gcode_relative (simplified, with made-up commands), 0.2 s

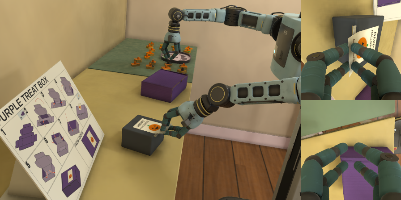R 576 -347 990, 2 -1 -100, -97 25 -2, 9, tips 19 -12 131, 19 13 131, -19 13 131, -19 -13 131. L 507 357 938, 68 -19 -70, 68 -19 71, 0, tips 19 7 130, 19 -6 129, -19 -5 130, -19 7 131. Base. Camera 462 1218 1406, 12 -91 -40, -98 -16 8

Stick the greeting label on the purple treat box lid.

T1 G91 G1 X-1.1 Y0.1 Z0.7 A0.0 B0.0 C0.0 S8.6
T2 G91 G1 X-12.0 Y3.6 Z15.9
T2 M100 (index) 0.0 -1.1 0.2
